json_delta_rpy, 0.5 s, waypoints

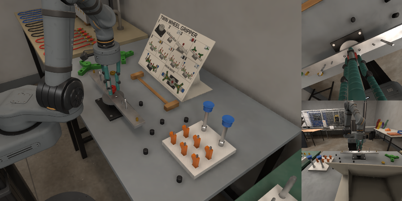R 411 69 950, -1 -2 -100, 32 -95 1, 34. Base. Camera 106 -686 1523, 43 65 -63, 83 -56 0

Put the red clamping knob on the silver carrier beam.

{"arm": {"position": {"x": 0.0, "y": 0.0, "z": -1.0}, "rotation": {"roll": 0.3, "pitch": -1.7, "yaw": -60.0}, "grip": 0.17}}
